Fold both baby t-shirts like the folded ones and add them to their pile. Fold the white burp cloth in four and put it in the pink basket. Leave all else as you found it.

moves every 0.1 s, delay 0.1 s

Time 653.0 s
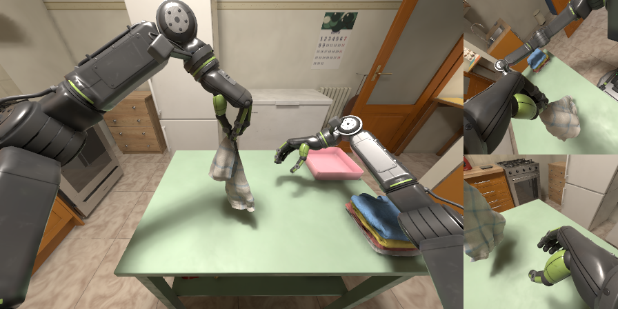C535 R547588361450576459437500577051t515514625i521579625m504579625r487580622l472581609e603576293 L499542334500600500402500518000t515457624i522449626m503452626r488453622l472451609e420530308

L501497502500488500500
L500498502501488500500
L500498502501489500500
L501498502500489500500
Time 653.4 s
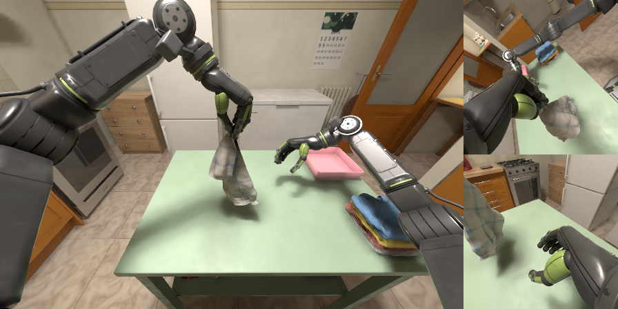C535 R547588361450576459437500577051t515514625i521579625m504579625r487580622l472581609e603576293 L500542336500600500400500500000t515457624i522449626m503452626r488453622l472451609e419528306

L501498502500489500500e497493496
L501497502500489499500
L500497502500488499500
L500498502501488500500
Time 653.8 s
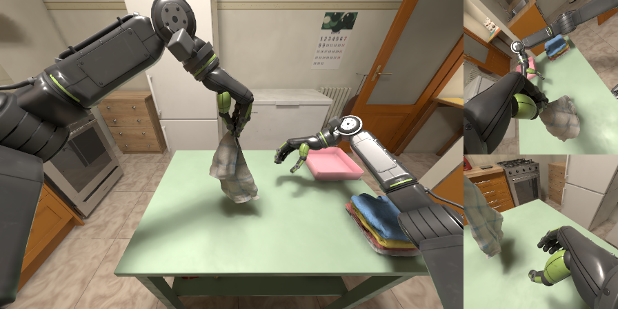C535 R547588361450576459437500577051t515514625i521579625m504579625r487580622l472581609e603576293 L501541337500600500401500484000t515456623i522449626m503452626r488453622l472451609e417526305

L501498502501489500500
L501498502500489500500
L501497502500489500500
L501497502500489500500
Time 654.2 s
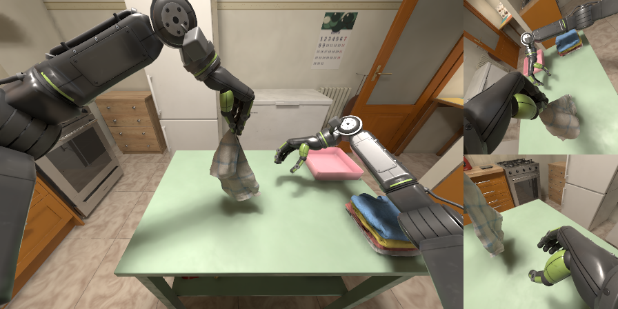C535 R547588361450576459437500577051t515514625i521579625m504579625r487580622l472581609e603576293 L502541338500600500405500467000t515456623i522448626m503451626r488453622l472451609e416523303

L501498502500489500500
L500498502501488500500
L500497502501488500500e501490495
L501497502500489500500
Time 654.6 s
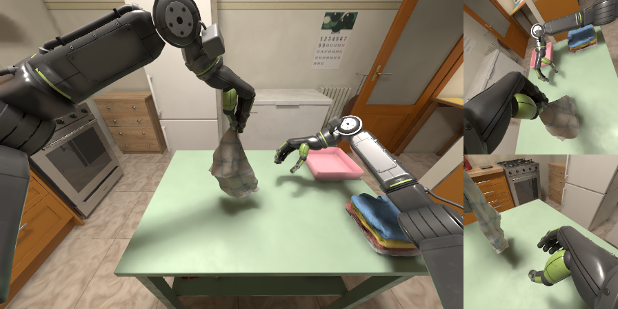C535 R547589361450576459437500577051t515514625i521579625m504579625r487580622l472581609e603576293 L502540340500600500412500452000t515456623i522448626m503451626r488453622l472451609e417521302

L501498502500489500500
L501498503500489500500
L500498502500488500500
L500497502500488500500
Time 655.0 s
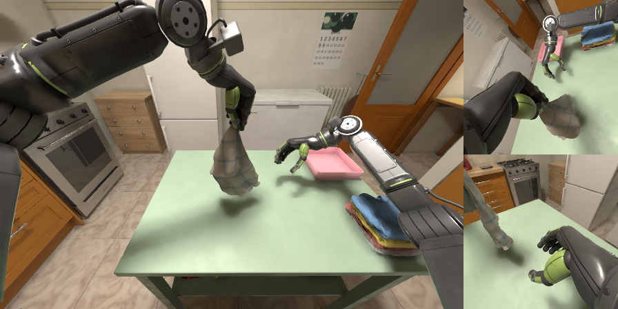C535 R547588361450576459437500577051t515514625i521579625m504579625r487580622l472581609e603576293 L503540342500600500422500438000t515456623i522448626m503451626r488453622l472451609e418517301

L500497502501489500500
L501498502501489500500
L501498502500489500500
L501498502500489500500
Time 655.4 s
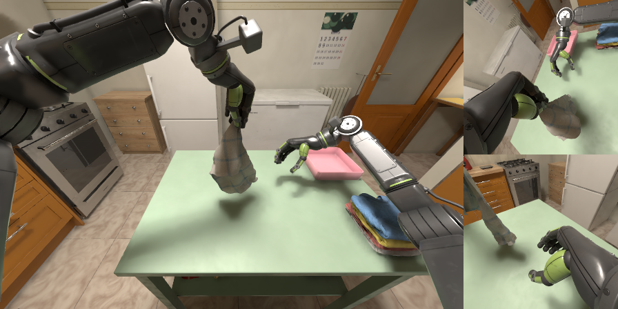C535 R547588361450576459437500577051t515514625i521579625m504579625r487580622l472581609e603576293 L504539343500600500434500425000t515456623i522448626m503451626r488453622l472451609e419514299

L500497503500488500500e507491496
L501497502501488500500
L501497501501489500500
L500498501500491500500
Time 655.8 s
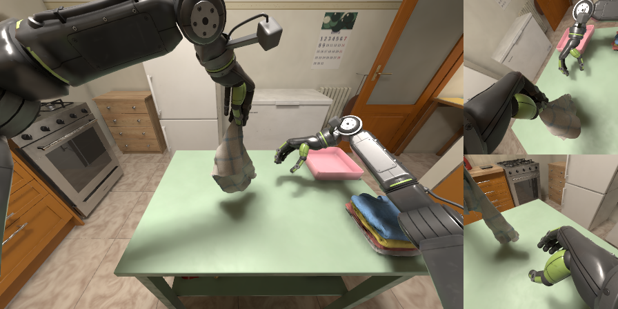C535 R547588361450576459437500577051t515514625i521579625m504579625r487580622l472581609e603576293 L504538344500600500448500415000t515456623i522448626m503451626r488453622l472451609e422510298

L499499501500494500500
L499499500500497500500
hold
hold
